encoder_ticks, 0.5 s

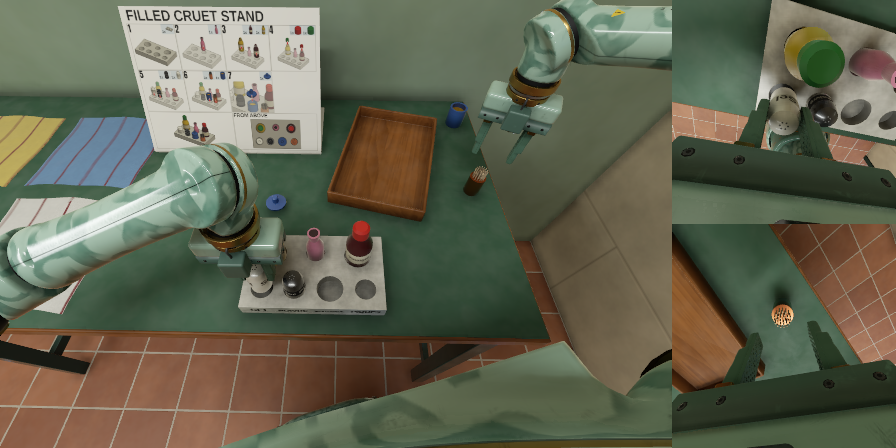R joints 116 64 -124 90 -108 87 -140, 496 -432 926, 0 -1 -100, -67 -75 1, 55. L joints 68 22 -74 116 115 -133 121, 375 52 892, 0 0 -100, -27 -96 0, 35. Torso joints 304. Base. Head -15 56. Camera 148 -19 1328, 54 -14 -83, -26 -97 0
3371,2773,643,3075,822,3035,450,55,2817,2295,1210,3372,3355,530,3422,35,304,0,0,2048,1877,2685

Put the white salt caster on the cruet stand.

3371,2773,643,3075,822,3035,450,55,2809,2300,1210,3375,3345,532,3416,29,304,0,0,2048,1878,2685
